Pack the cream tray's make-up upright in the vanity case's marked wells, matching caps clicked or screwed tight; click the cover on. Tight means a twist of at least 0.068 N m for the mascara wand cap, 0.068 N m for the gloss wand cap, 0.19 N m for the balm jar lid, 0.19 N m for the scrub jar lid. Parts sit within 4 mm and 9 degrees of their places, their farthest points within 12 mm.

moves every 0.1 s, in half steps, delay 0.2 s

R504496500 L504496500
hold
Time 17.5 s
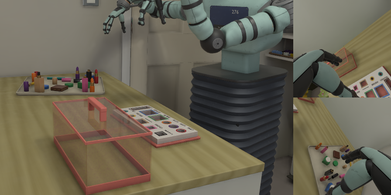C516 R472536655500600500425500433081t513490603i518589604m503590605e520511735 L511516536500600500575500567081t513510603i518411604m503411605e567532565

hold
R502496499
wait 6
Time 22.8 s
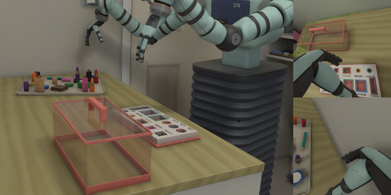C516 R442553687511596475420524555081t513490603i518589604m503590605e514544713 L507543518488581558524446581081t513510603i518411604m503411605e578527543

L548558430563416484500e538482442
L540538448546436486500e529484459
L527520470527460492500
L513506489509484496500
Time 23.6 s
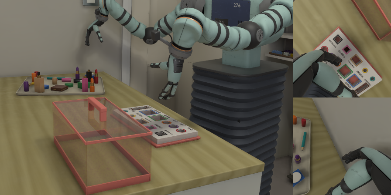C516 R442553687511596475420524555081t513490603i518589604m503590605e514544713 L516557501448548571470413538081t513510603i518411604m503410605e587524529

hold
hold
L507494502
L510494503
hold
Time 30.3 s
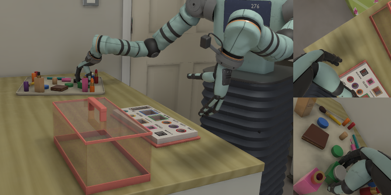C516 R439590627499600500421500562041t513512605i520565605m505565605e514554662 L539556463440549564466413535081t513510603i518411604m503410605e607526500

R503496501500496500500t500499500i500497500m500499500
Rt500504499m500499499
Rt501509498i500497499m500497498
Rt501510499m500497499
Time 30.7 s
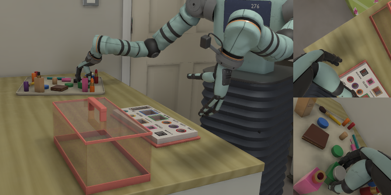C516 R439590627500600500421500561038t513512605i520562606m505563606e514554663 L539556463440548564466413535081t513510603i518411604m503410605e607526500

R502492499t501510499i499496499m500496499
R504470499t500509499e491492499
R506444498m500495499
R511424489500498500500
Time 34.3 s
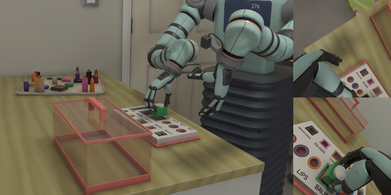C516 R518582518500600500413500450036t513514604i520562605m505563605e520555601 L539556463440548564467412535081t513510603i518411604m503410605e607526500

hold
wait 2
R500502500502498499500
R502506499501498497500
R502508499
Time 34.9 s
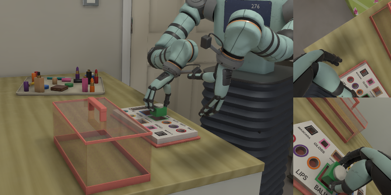C516 R518583518500600500413500450036t513514604i520562605m505563605e520555601 L539556463440548564467412535081t513510603i518411604m503410605e607526500

R501512502
R501514504
R501514502
R501512502
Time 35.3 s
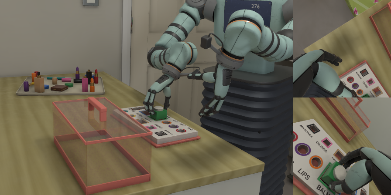C516 R518586518501600501414501450036t513514604i520562605m505563605e520555602 L539556463440548564467412535081t513510603i518411604m503410605e607526500

R501508502
R501504502
hold
hold
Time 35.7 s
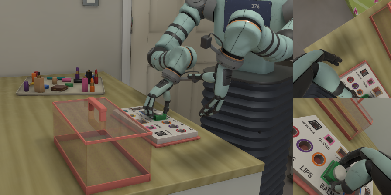C516 R518588518501600500414501450036t513514604i520562605m505562605e520555602 L539556463440548564467412535081t513510603i518411604m503410605e607526500

hold
Rt500504500i500498500m500498500
R503498501t500501500i500501500m500500501
Rt500499500m500501500
R501496502t500499500i500502500m500502500
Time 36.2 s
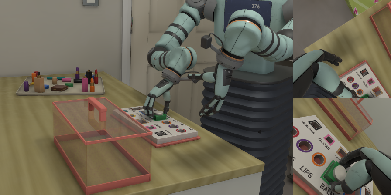C516 R518588518501600500414501450037t513513605i520562605m505562605e520555602 L539556463440548564467412535081t513510603i518411604m503410605e607526500

Rt500498500i500502500m500503500
R501490502t500498500i500503500m500503500
R501472504t500493500i500509500m500511500
R497454510t500492500i500511500m500511500
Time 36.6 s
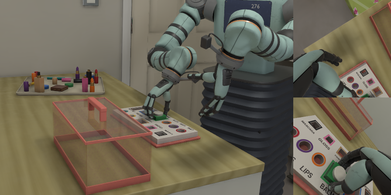C516 R517588518501600501414501450042t513511605i520565605m505565605e520555602 L539556463440548564467412535081t513510603i518411604m503410605e607526500

R473456536500504500500e482496520
R448470563500508500500e470500548
R435482581500510500500e468504566
R432490585501512502500e470502572
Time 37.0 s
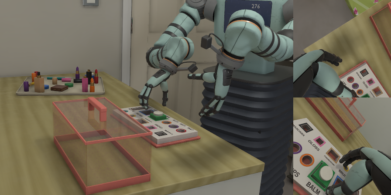C516 R512580525501600500412501452059t512504605i520575605m505576605e517556608 L539556463440548564467412535081t513510603i518411604m503410605e607526500

R432492585501512502500e471498574
R432492585502510499500e472492576
R432494585502510499500e474488577
R434492584500510500500e479484577
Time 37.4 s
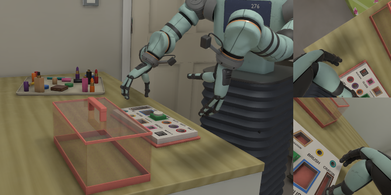C516 R496578544501600500409501460060t513503605i520576605m505576605e510555625 L539556463440548564467412535081t513510603i518411604m503410605e607526500

R434492584501510502500e480480576
R432492585501512502500e484474575
R432492585502512499500e487472572
R434492584502510499500e491470570
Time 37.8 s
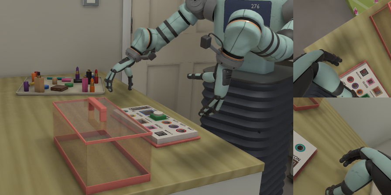C516 R480577562501600500406500467060t513503605i520576605m505576605e505551643 L539556463440548564467412535081t513510603i518411604m503410605e607526500

R436494583501510502500e494470567
R434492584501510502500
R432492585501510502500
R434492584501512502500
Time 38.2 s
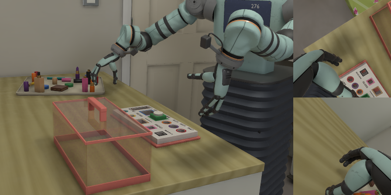C516 R465576580501600500403501474060t513503605i520576605m505576605e504544659 L539556463440548564466413535081t513510603i518411604m503410605e607526500

R436492583500512500500
R433490582500510500500
R433490582501510502500
R436492583501510502500
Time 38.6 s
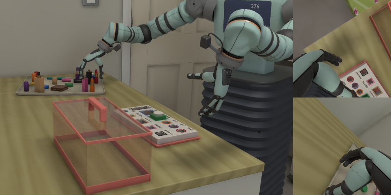C516 R449575599501600500402501482060t513503605i520576605m505576605e505536670 L539556463440548564467413535081t513510603i518411604m503410605e607526500

R436492583501510502500
R434490584501512502500
R435492581501512502500
R438494578501510502500
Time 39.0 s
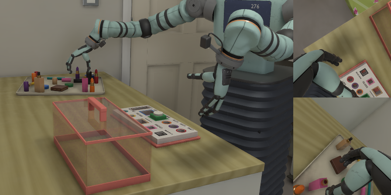C516 R433574617501600500400501490060t513503605i520576605m505576605e506531676 L539556463440548564466413535081t513510603i518411604m503410605e607526499

R453500561501508502500
R469506542
R486504520
R498500505500502500500
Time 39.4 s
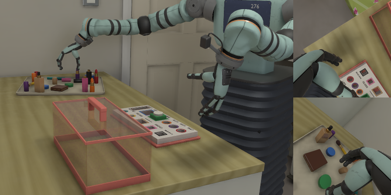C516 R422575631500600500400500496060t513503605i520576605m505576605e505529677 L539556463440548564466413535081t513510603i518411604m503410605e607526499

hold
R504496500
R504498500t500502500i500497500m500497500
R504510500501500502500t500504500i500494500m500495500
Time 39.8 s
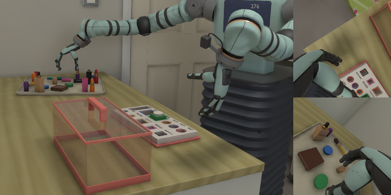C516 R421575631501600500400501497060t513503605i520576605m505576605e505529677 L539556463440548564466413535081t513510603i518411604m503410605e607526499

R506526500t500504500m500495500
R506540500t500504500i500495500m500495500
R506550500t500504500
R504552500503500501500t500502500m500499500
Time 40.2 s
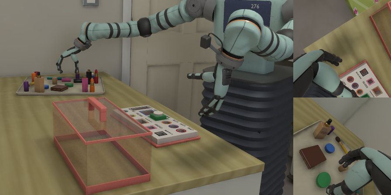C516 R422582631500600500400500497051t513507605i520570605m505571605e506532676 L539556463440549564466413535081t513510603i518411604m503410605e607526499

R504546500t500506500i500496500m500497500
R504532500t500501500i500499500m500499500
R503516501t500505500i500498500m500497500
R503506501t500499500i500502500m500501500
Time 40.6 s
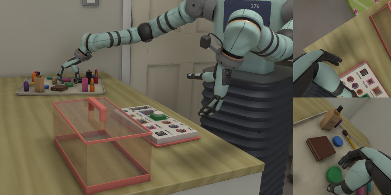C516 R422592631500600501400500497043t513511605i520566605m505568605e507537673 L539556463440549564466413535081t513510603i518411604m503410605e607526499

hold
hold
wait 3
R504494499
hold
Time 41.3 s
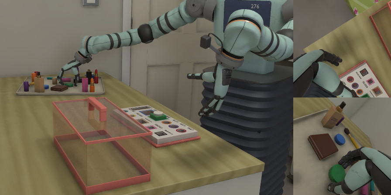C516 R422593632500600501400500497045t513511605i520568605m505569605e507538673 L539556463440548564466413535081t513510603i518411604m503410605e607526499

hold
hold
R504496500498502501500t500505500i500495500m500495500
R504496500498504501500
Rt500505500i500495500m500495500
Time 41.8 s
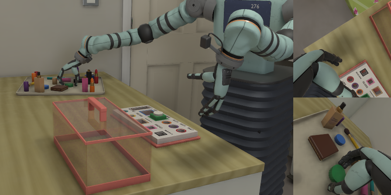C516 R422593631499600501400499497044t513511605i520567605m505568605e507538673 L539556463440548564466413535081t513510603i518411604m503410605e607526499

R502496499500498500500t500505500i500495500m500495500
Ri500499500m500499500
Rt500507498i500497499m500497499
Rt501508498
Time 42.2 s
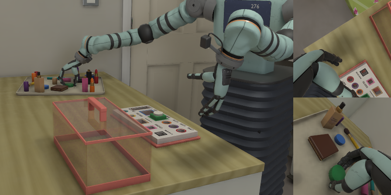C516 R422593631500600500400500497034t513516605i520562605m505562605e507538673 L539556463440548564466413535081t513510603i518411604m503410605e607526499

Rt501508499i500495500m500495499
R503492501
R503470501
R504444499500498500500m500496499
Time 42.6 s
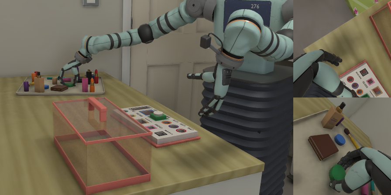C516 R422593631500600500400500497033t513517604i520562605m505562605e507538673 L539556463440549564466413535081t513510603i518411604m503410605e607526499

R510420492500494500500
R519408482500488500500
R532424466500478500500
R542448454500470500500
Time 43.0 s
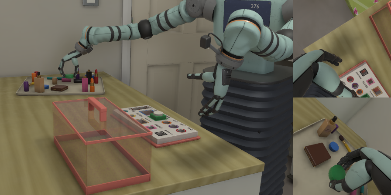C516 R424578629499600500400499492033t513517605i520562606m505562605e506531677 L539556463440548564466413535081t513510603i518411604m503410605e607526499

R546474448499464498500
R547492445499462498500
R547500445500464500500
R549502444500464500500
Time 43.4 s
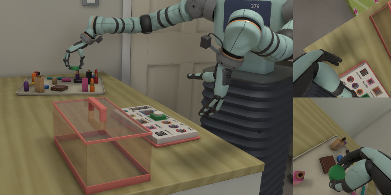C516 R433572618499600501405500467032t513517605i520562606m505562605e507528680 L539556463440548564466413535081t513510603i518411604m503410605e607526499

R549502444499462498500
R547500445499464498500
R547500445499464498500
R549500444498462501500
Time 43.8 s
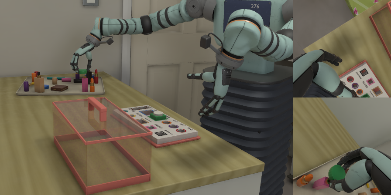C516 R443573606499600501418500443032t513517605i520562606m505562605e507529679 L539556463440549564466413535081t513510603i518411604m503410605e607526499

R548500447498464501500
R548500447499464498500
R547500445499464498500
R547500445500464500500e491520471
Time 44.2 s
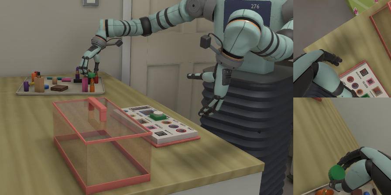C516 R454574594499600501437500422032t513517605i520562606m505562605e505531676 L539556463440549564466413535081t513510603i518411604m503410605e607526500

R547502445500464500500
R548502447500464500500
R548500447499464498500
R547500445499464498500
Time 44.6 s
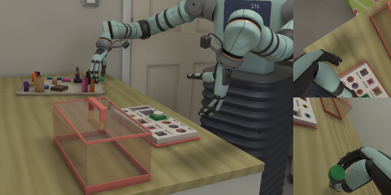C516 R464575582499600501461500408032t513517605i520562606m505562605e503534670 L539556463440549564466413535081t513510603i518411604m503410605e607526500

R547500445500464500500
R548500447500464500500
R548500447499464498500
R547500445497464499500
